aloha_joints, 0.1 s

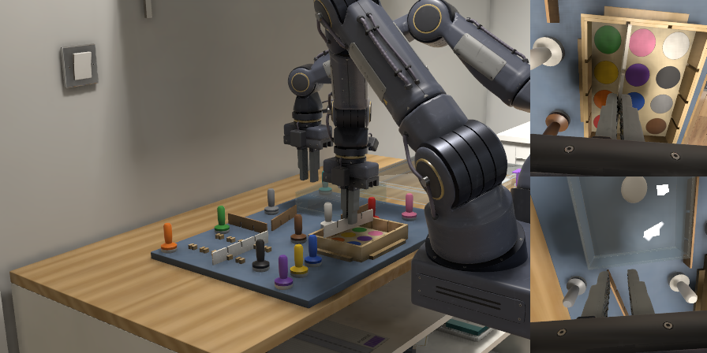R joints -17 61 -7 58 -15 66 109, 615 -83 110, 0 0 -100, -100 0 0, 20. L joints -24 50 6 101 -35 46 -32, 424 12 70, 0 4 -100, -100 -3 0, 4. Torso joints 526. Base. Camera -535 1257 575, 67 -70 -25, -73 -69 -4
[-0.416, 0.865, 0.099, 1.768, -0.604, 0.800, -0.562, 0.03, -0.293, 1.064, -0.128, 1.015, -0.255, 1.160, 1.908, 0.18, 0.526, 0.000, 0.000, 0.000]

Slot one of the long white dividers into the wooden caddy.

[-0.411, 0.863, 0.105, 1.784, -0.602, 0.771, -0.559, 0.05, -0.293, 1.064, -0.128, 1.016, -0.255, 1.160, 1.908, 0.18, 0.525, 0.000, 0.000, 0.000]
